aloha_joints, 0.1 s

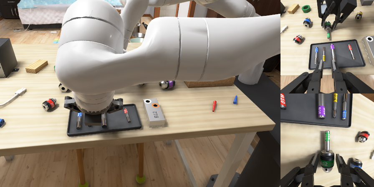R joints 19 67 -20 28 16 61 74, 816 11 35, 37 22 -90, 90 16 41, 45. L joints -11 67 -30 28 -10 79 87, 797 206 86, 15 -60 -78, -99 -11 -10, 20. Camera 707 609 413, -5 -83 -56, -100 3 5
[-0.195, 1.168, -0.524, 0.486, -0.175, 1.377, 1.527, 0.24, 0.332, 1.172, -0.341, 0.483, 0.288, 1.069, 1.298, 0.53]

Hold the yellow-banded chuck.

[-0.195, 1.166, -0.523, 0.488, -0.175, 1.375, 1.525, 0.24, 0.331, 1.173, -0.341, 0.483, 0.288, 1.070, 1.298, 0.53]
